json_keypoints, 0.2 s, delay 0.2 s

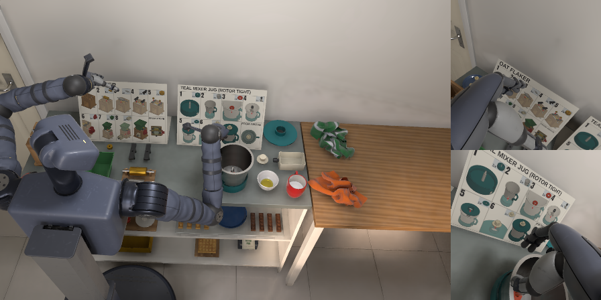R 488 -398 239, 8 4 -100, 96 -27 7, 51, tips 15 14 125, 23 80 126, 6 80 125, -10 40 66, -21 39 59. L 569 26 450, 47 -59 -66, -67 -73 17, 96, tips 15 12 123, 21 -106 124, 4 -106 125, -13 -107 122, -28 -104 102. Base. Camera -536 -444 1460, 63 0 -78, 5 -100 5
{"right": {"points": [477.6, -402.9, 358.5, 453.4, -388.3, 236.6, 521.9, -407.5, 241.5], "thumb": [15.1, 13.9, 124.6], "index": [23.4, 80.1, 125.6], "middle": [5.9, 80.3, 125.4], "ring": [-10.0, 40.4, 65.8], "little": [-21.0, 39.0, 59.4]}, "left": {"points": [513.1, 96.4, 528.7, 530.8, -16.1, 459.4, 608.1, 68.0, 439.6], "thumb": [15.0, 12.0, 123.1], "index": [21.1, -105.6, 124.2], "middle": [4.0, -106.2, 125.3], "ring": [-12.6, -106.9, 121.5], "little": [-28.2, -104.4, 102.2]}, "base": [0.0, 0.0, 0.000]}

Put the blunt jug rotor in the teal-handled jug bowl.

{"right": {"points": [473.7, -332.4, 386.3, 473.8, -311.0, 263.8, 536.7, -316.8, 280.2], "thumb": [15.1, 17.3, 124.6], "index": [23.5, 77.1, 125.7], "middle": [5.9, 77.2, 125.4], "ring": [-10.1, 40.5, 65.8], "little": [-21.6, 39.1, 58.7]}, "left": {"points": [512.9, 96.2, 528.8, 530.5, -16.3, 459.5, 607.9, 67.8, 439.7]}}
